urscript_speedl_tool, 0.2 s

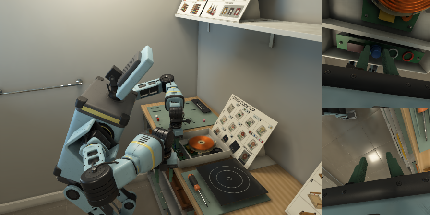R -17 704 807, -1 100 1, 100 1 1, 44. L 56 794 1201, 0 100 0, 28 0 -96, 28. Base. Camera 855, -2 42 91, 100 4 0

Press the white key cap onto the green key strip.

speedl(in_tool([0.000, 0.000, 0.000, 0.00, 0.00, 0.00]), a=5) # right
rq_move(153) # right
speedl(in_tool([0.003, -0.009, -0.064, 0.00, 0.00, 0.00]), a=5) # left
rq_move(178) # left
set_base([0.000, 0.000, 0.00])
